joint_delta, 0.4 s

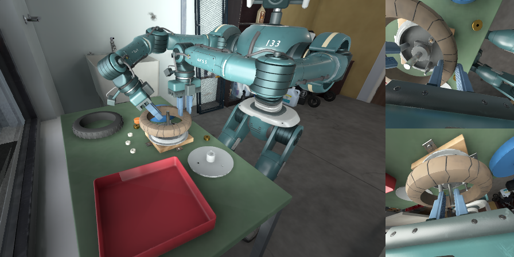R joints 96 21 -106 60 -48 101 59, 480 -112 107, -55 21 -81, -36 -93 1, 19. L joints 91 -1 -89 89 91 -93 -5, 376 -94 96, 0 2 -100, -100 10 0, 26. Torso joints 334. Base. Camera 781 415 412, -57 -64 -52, -76 65 3

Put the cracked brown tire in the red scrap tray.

R555419483287390521367524 L515499515499512485501494 B500500500
